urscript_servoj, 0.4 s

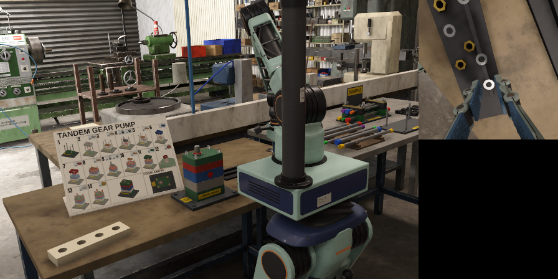R joints 15 45 -26 114 39 30 36, 380 -262 41, 0 0 -100, 96 -27 0, 25. Torso joints 425. Base. Camera -723 800 608, 80 -54 -27, -57 -82 -5
servoj([0.2606, 0.7859, -0.4594, 1.9981, 0.6820, 0.5186, 0.6295])
rq_move(208)
set_torso([0.425])
set_base([0.000, 0.000, 0.0000])

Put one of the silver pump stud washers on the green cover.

servoj([0.2722, 0.8003, -0.4415, 1.9979, 0.6958, 0.4982, 0.6173])
